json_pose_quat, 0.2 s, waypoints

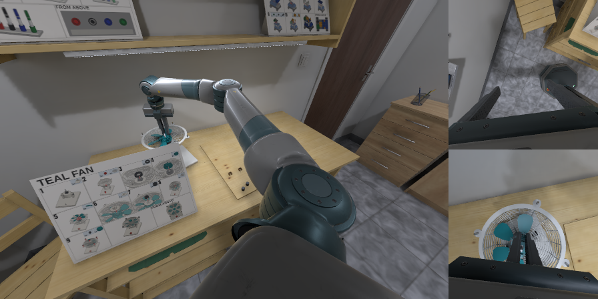R 758 -459 147, 13 -9 -99, -76 -64 -4, 11. L 378 532 386, 0 0 -100, 0 -100 0, 128. Base. Head -56 40. Camera 102 -70 606, 43 -63 -64, -83 -56 0
{"right": {"position": [0.758, -0.459, 0.147], "rotation": [0.012, 0.903, -0.423, 0.078], "gripper": 0.011}, "left": {"position": [0.378, 0.532, 0.386], "rotation": [0.001, 1.000, 0.000, -0.001], "gripper": 0.128}, "base": [0.000, 0.000, 0.000], "head": [-0.971, 0.699]}

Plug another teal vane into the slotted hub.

{"right": {"rotation": [0.008, 0.903, -0.423, 0.080], "gripper": 0.021}, "left": {"position": [0.379, 0.533, 0.385], "rotation": [0.000, 1.000, 0.000, 0.000]}, "base": [0.000, 0.000, 0.001]}
